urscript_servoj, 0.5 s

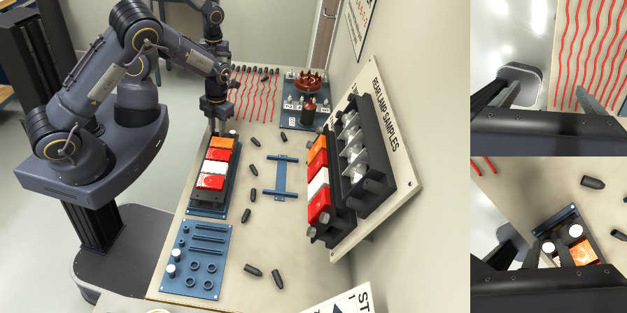R joints -48 59 5 88 -21 51 -3, 352 166 73, 0 0 -100, 94 -34 0, 31. L joints 14 -1 -37 121 -18 45 -120, 229 459 130, 0 0 -100, 99 16 0, 104. Torso joints 524. Base. Camera 681 -679 773, -22 71 -67, 95 31 2
servoj([-0.8330, 1.0266, 0.0831, 1.5345, -0.3751, 0.8924, -0.0512]) # right
rq_move(184) # right
servoj([0.2373, -0.0133, -0.6468, 2.1071, -0.3182, 0.7935, -2.0962]) # left
rq_move(14) # left
set_torso([0.524])
set_base([0.000, 0.000, 0.0000])

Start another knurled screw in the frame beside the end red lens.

servoj([-0.8154, 0.9457, 0.0984, 1.5665, -0.3743, 0.9333, -0.0923]) # right
rq_move(177) # right
servoj([0.1919, -0.0174, -0.5855, 2.1468, -0.3615, 0.7910, -1.7008]) # left
rq_move(106) # left
